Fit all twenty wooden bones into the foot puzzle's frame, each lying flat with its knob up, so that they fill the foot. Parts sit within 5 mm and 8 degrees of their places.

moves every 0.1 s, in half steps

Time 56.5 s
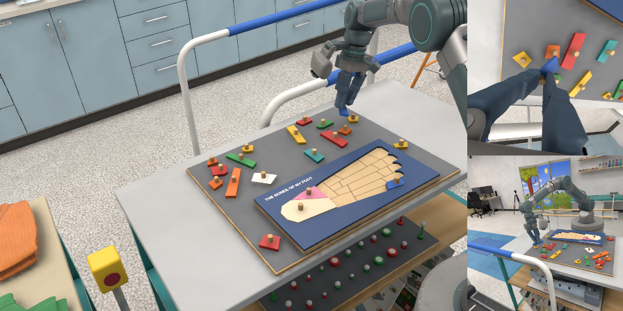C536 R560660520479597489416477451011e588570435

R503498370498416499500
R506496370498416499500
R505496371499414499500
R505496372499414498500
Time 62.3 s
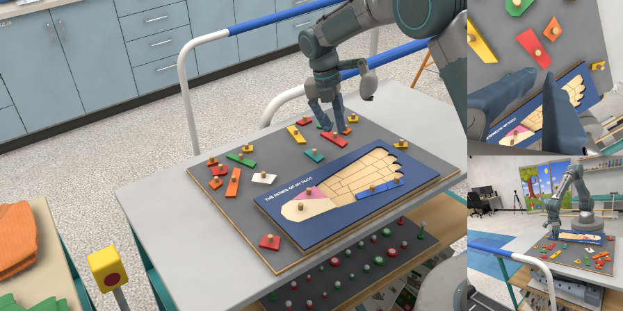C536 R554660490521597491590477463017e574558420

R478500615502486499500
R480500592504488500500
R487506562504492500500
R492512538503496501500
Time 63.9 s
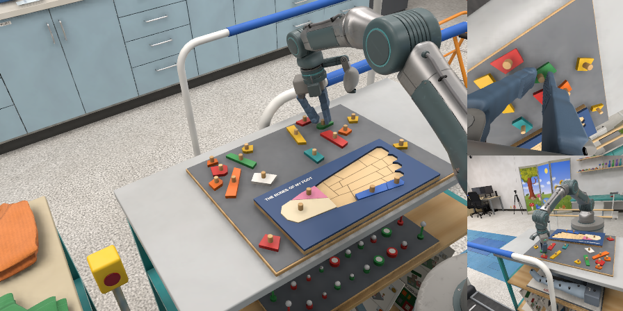C536 R550670518522597494593477472017e569580437

R499508496500500500493
R499502498
hold
hold
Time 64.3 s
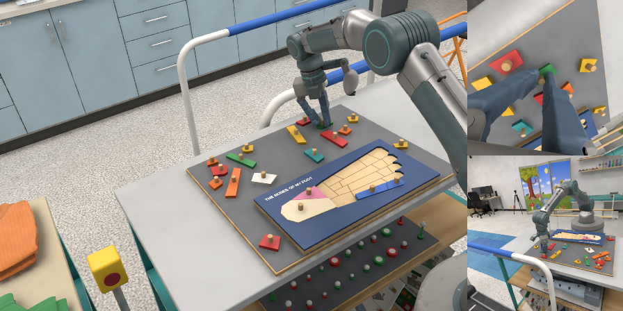C536 R550672518522597494593477472012e569581438

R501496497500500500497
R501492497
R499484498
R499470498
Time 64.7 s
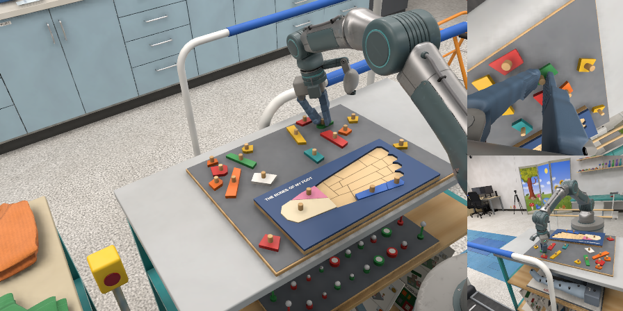C536 R550671518522597494593477472011e569581437

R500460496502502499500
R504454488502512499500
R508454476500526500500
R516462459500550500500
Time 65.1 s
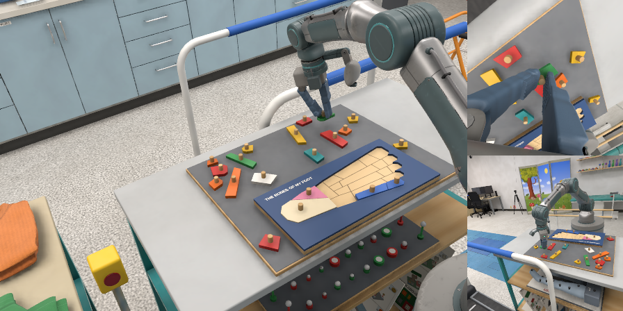C536 R550663516522597493591477465012e570577435

R522472443500570500500
R526482429498588501506
R529490421498598501500
R529496418499604501500
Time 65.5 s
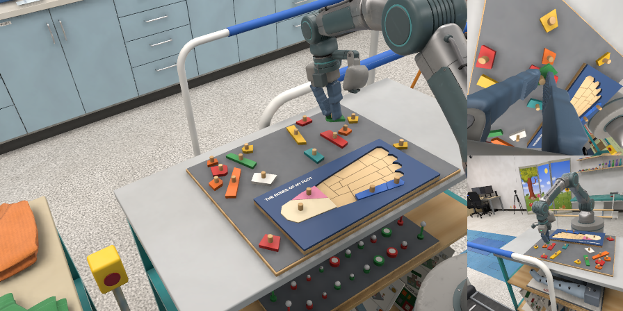C536 R555660504514598483558478421011e576567430

R528498418499606502500
R529496419499606502500
R528496420498606502500
R527496422498606502500
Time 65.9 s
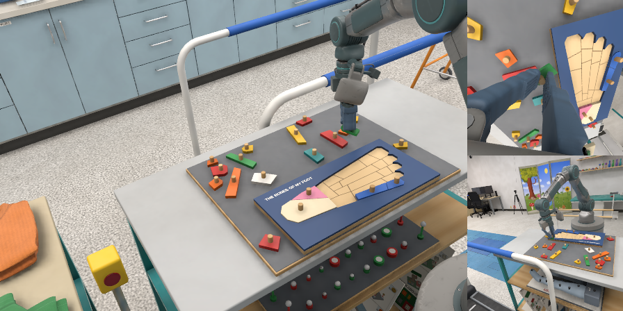C536 R561660488498598478490478403011e584555420

R528498426498606500500
R528496427500606500500
R530496426500606500500
R531496427500606500500
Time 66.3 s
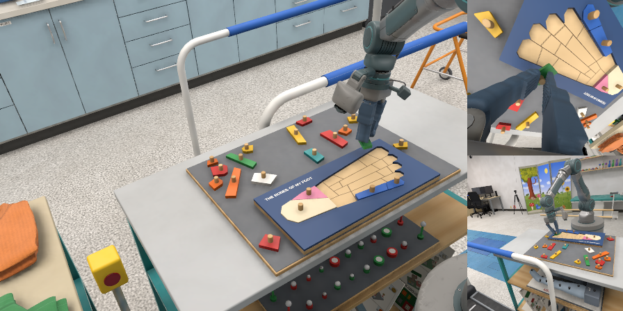C536 R567660474483597486427477435011e592544405

R530498428500604500500
R532496429500604500500
R533496430500602500500
R530496439500590498500
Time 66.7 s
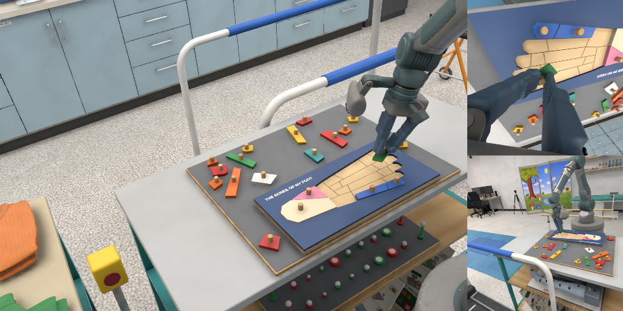C536 R573660460476597501403476501011e597536387

R524498450500574498500
R516504465500552498500
R511510479500532500500
R506516489500514500500
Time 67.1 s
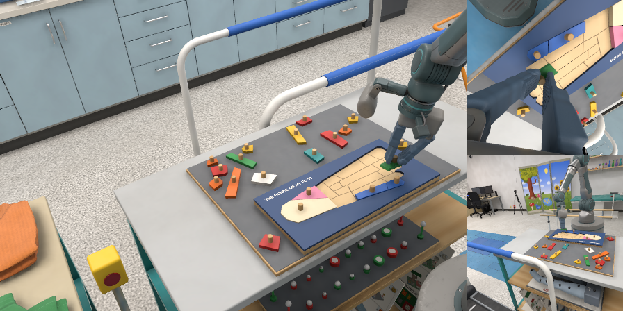C536 R577661452479597510411477539011e599534377

R502518495
R501514497
R501508497
hold
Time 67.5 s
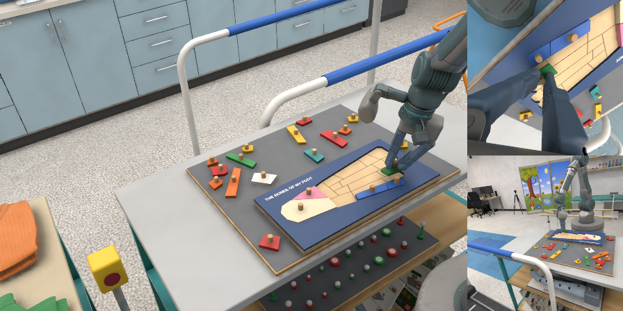C536 R577664452479597510411477540011e598534379

hold
hold
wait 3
R499504498498500501500
R499510498497500499500
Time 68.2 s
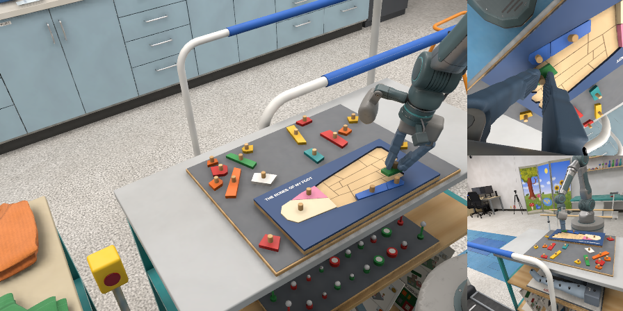C536 R577664452479597510411477540011e598534380

R499516498
R499514498
R501512497
R501508497
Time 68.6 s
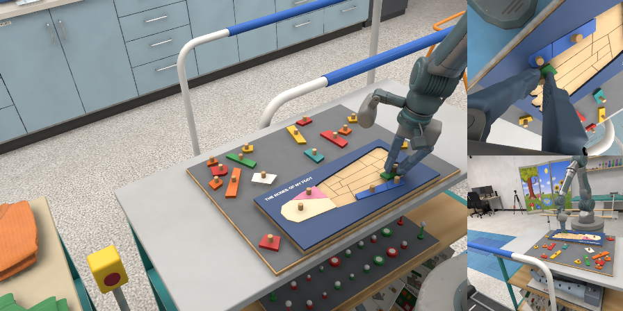C536 R577668452479597509411478541011e598535383

R504506498
R505504497
R505502497
R505500497
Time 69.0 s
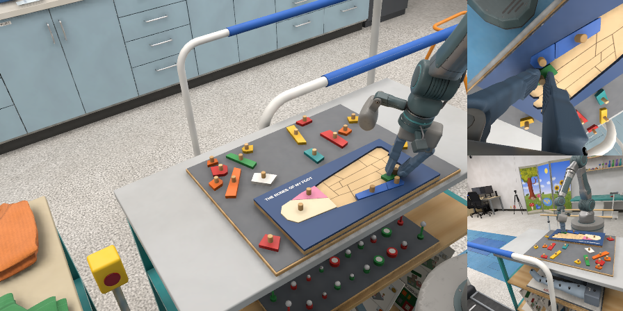C536 R578669452479597509411477541011e598535384

hold
hold
hold
R501498497500498500514
R501496497500498500506
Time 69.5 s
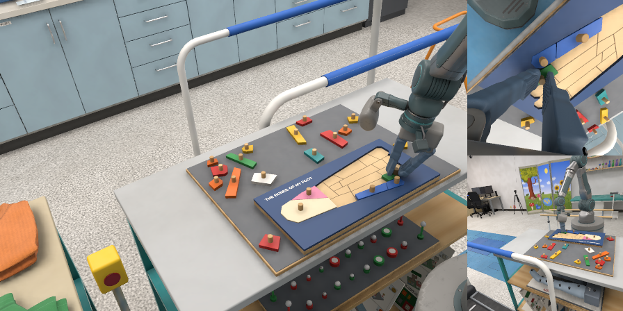C536 R578669452479597509411477540011e598535384

R499494498
R497488499
R496476500
R496464500
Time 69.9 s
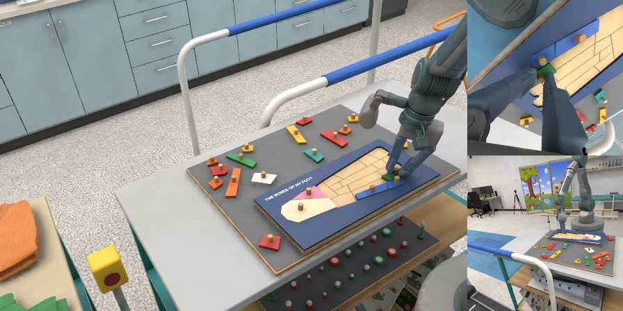C536 R578667452479597509411478540017e598535382

R486460503500492500500
R470464507500482500500
R443478515500468500500
R420490521501454502500
